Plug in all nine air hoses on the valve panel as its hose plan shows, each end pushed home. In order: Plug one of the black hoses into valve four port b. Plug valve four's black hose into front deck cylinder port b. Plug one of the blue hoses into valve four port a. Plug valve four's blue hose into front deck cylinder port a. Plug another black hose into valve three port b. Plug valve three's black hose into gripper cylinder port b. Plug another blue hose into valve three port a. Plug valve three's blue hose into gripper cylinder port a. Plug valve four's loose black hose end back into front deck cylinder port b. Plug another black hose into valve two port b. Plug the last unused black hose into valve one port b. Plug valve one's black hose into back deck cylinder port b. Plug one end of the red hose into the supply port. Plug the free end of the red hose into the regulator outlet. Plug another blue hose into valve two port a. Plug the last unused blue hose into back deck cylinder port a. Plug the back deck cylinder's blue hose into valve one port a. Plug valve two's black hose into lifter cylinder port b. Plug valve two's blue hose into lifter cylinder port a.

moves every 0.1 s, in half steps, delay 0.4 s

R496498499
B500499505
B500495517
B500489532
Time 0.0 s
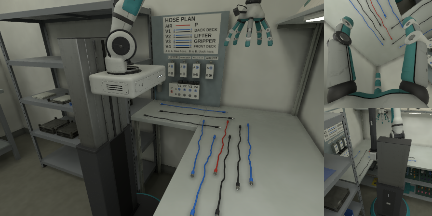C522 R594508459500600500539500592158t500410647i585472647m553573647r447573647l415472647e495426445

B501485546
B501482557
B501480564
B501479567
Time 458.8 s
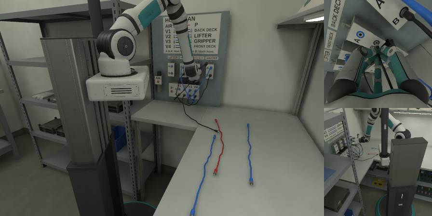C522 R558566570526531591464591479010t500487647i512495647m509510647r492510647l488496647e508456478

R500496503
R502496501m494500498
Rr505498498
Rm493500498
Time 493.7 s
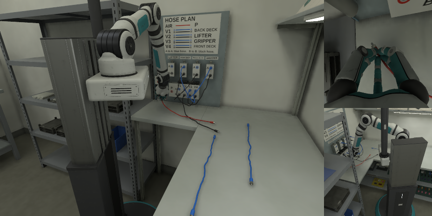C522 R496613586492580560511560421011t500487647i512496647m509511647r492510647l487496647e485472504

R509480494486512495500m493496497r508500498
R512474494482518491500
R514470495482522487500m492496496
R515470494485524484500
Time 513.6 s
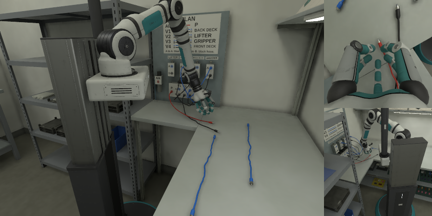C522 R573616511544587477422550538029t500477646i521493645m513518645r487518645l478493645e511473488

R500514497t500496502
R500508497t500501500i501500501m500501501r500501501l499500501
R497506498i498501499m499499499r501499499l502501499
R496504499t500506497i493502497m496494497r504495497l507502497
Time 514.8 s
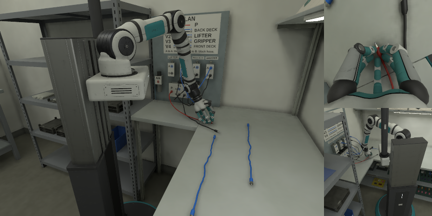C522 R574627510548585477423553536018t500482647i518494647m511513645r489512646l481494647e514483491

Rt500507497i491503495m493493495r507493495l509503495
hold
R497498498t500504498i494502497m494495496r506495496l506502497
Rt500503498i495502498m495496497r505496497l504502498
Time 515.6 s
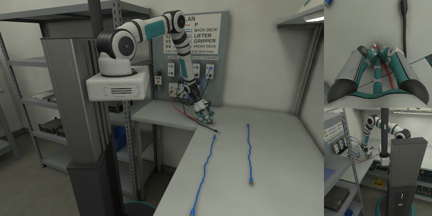C522 R574628510548585477424553537008t500489645i510496645m509509645r491509646l489496645e514483491

R492472501t500505498r507494495
R490462503r506494496l506502497
R489450504t500503499i496501498m495496497r505496497l504502498
R486444505
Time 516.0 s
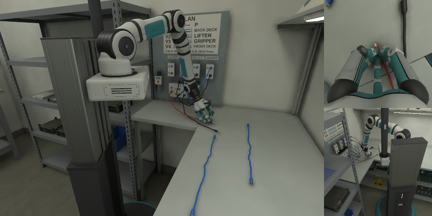C522 R574626511548585477423553537008t500489645i510497645m509509645r491509646l489496645e513481491

R486448505
R490460503
R494476501r505495497
R497488500
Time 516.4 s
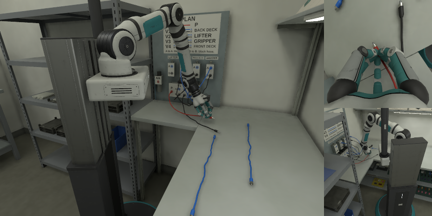C522 R572617512548585477423553537008t500489645i510497645m509509645r492509646l489497645e511475490

hold
hold
hold
R480488500503494502500
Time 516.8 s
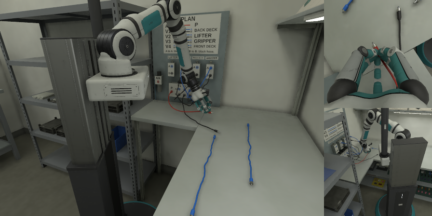C522 R570610513548585477423553536008t500489645i510497645m509510646r492509646l489497645e508468488

R462476504505488506500
R444464508507482510500
R430458510509476514500
R419452512512472517500r505495496
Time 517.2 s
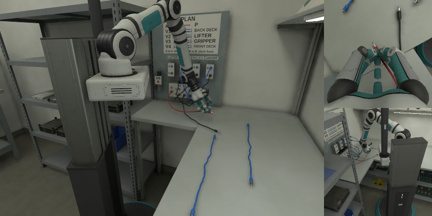C522 R569610513547585478422552535008t500489645i510497645m509510646r492509646l489497645e507467488

R413448513515470516500
R410448513516470515500
R410448513515468514500
R412450514518468513500
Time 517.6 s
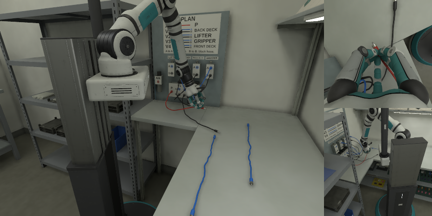C522 R554601516541591492412542524008t500489645i510497645m510510646r492509646l489497645e500453483

R415452517518470513500
R419454522519470512500
R424458528520470510500
R431464533520470510500
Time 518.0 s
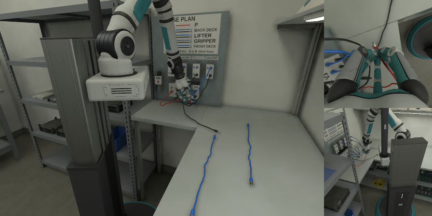C522 R534590520531594513405531506008t500489645i510497645m509510646r492509646l489497645e489439474

R438468536520472510500
R444472545520472510500
R447474555521470508500
R454476565524470508500
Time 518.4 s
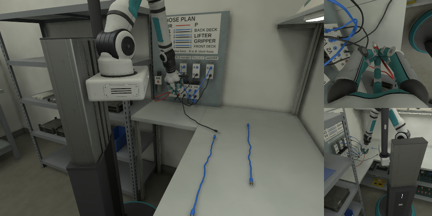C522 R517580527519593531404524488008t500489645i510497645m509510646r492509646l489497645e481431467

R460478575524472508500
R466482582525472506500
R470484587525470506500
R472488591525472506500
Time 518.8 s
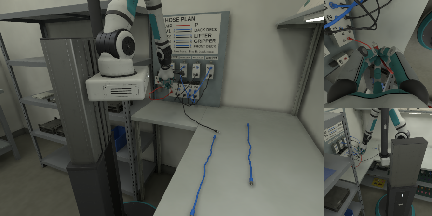C522 R505574540505587549407521471008t500489645i510497645m509510646r492509646l489497645e478430466

R472494591526472505500
R472504591526472505500
R472514591525472506500
R473530587524474505500
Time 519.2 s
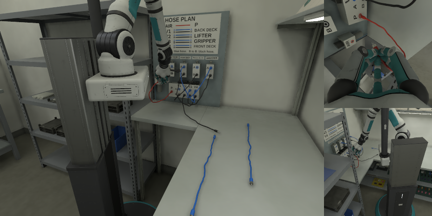C522 R498571557490579561413523456008t500489645i510497645m510510646r492509646l489497645e480433471

R474546583522478504500
R479550579519484502500
R485544574517490498500
R491532558512494497500
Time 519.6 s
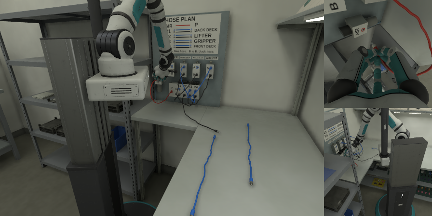C522 R490574580471564571424530442008t500489645i510497645m509510646r492509646l489497645e485447486

R496520542510496497500
R500510527
R502504517
R503500510
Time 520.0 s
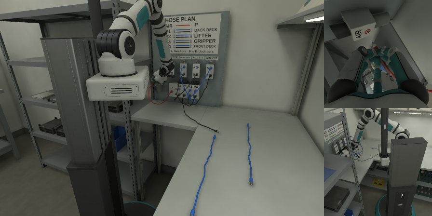C522 R486583597464556575430537439008t500489645i510497645m509510646r492509646l489497645e487462498

hold
hold
hold
R502496504501498498500
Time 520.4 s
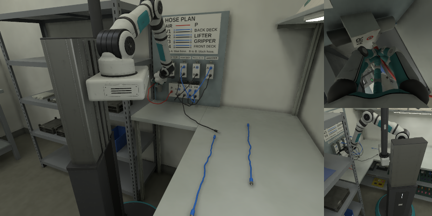C522 R486585602464554576431539439008t500489645i510497645m509510646r492509646l489497645e487466500

R507494510504498498500
R507496508
R504498505
R500496503
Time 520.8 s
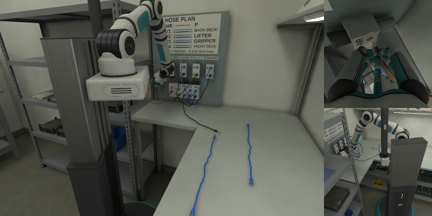C522 R486585602464554576431539439008t500489645i510497645m509510646r492509646l489497645e487467500

R500496503
hold
R500498503
R499498502508510496500
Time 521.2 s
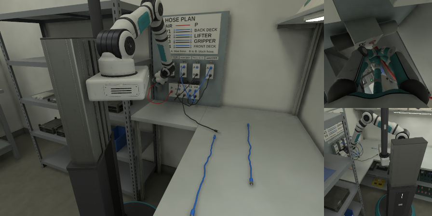C522 R487584604464553576432540439008t500489645i510497645m509510646r492509646l489497645e487468501

R497498498516522495500
R496498495519526492500t500498502i502499502m498500501r501501501l498499502
R498498496519526492500t500498501
R497500498520526493500
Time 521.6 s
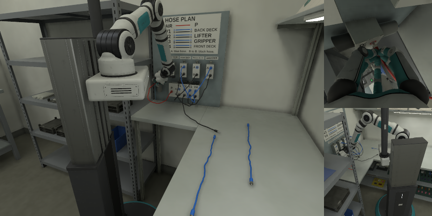C522 R487584604466552579430542442008t500489645i510497645m509510646r492510646l489497645e487468501

R498500499520528493500m497498499
R498498499519528492500m496497499r503498499
R498500499520528490500m496497498r504498498
R500500500522528491500m496496498r504497498
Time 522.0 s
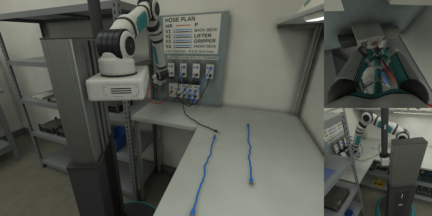C522 R487584604485541590423553463013t500487647i512496647m510513648r490512648l487496647e482468503

R500500500519526492500m496496497
R500498500512516494500m495496497r505496497
hold
Rm494496496r506496497
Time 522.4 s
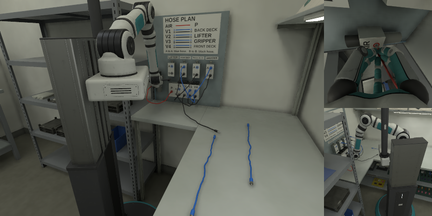C522 R487584604506528596422561487013t500487647i512496647m509512648r490512648l487496647e475472506

Rm494496496r506496497
R503498502m493495496
Rr507496496
R506496505m492495496r508496496
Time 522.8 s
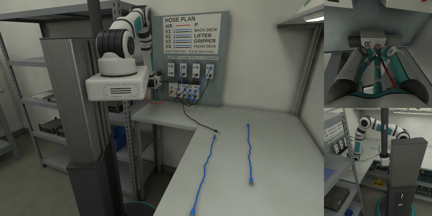C522 R487584604513523596422563495012t500487647i512496647m510512648r490511648l487496647e472474508

R511492508
R515492514
R514494518m491495495r509496496
R511496516m490495495r510496496
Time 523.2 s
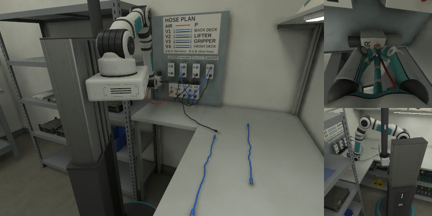C522 R487585604513523596423563495012t500487647i512496647m510511647r490511647l487496647e473474508

R510494517m489496495r511497495
R508496513
R502498501m499502501r502501500
Rm501503501r499502501
